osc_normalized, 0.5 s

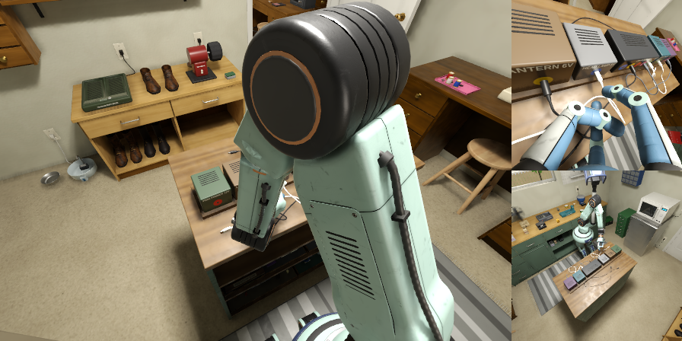R 405 -59 957, 62 -57 -54, -67 -74 1, 26, tips 0 28 103, 15 9 147, -15 8 147. Base. Camera 43 177 1527, 60 -28 -75, -43 -90 0

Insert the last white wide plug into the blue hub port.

[0.000, 0.046, 0.036, 0.423, 0.308, 0.184, 0.64, 0.000, 0.000, 0.000, 0.000, 0.000, 0.000, 0.000, 0.000, 0.000, 0.000, 0.000, 0.000]
